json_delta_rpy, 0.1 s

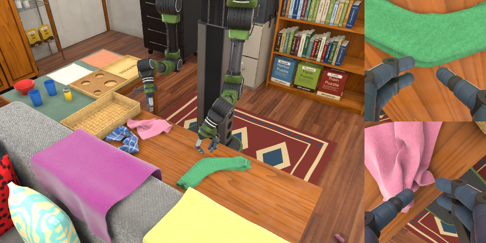R 426 -109 116, 0 0 -100, -67 -74 0, 27, tips 0 -23 146, 12 21 147, -12 22 147. L 529 326 97, 0 0 -100, 88 -47 0, 26, tips 0 22 145, 12 -21 146, -12 -21 146. Base. Camera 1434 865 1065, -64 -48 -61, -59 81 -2

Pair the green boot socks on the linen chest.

{"left": {"position": {"x": 0.7, "y": 2.5, "z": -10.3}, "grip": 0.30, "thumb": {"thumb_x": 0.0, "thumb_y": 5.0, "thumb_z": 0.0}, "index": {"index_x": 0.0, "index_y": -4.9, "index_z": 0.0}, "middle": {"middle_x": 0.0, "middle_y": -5.0, "middle_z": 0.0}}}
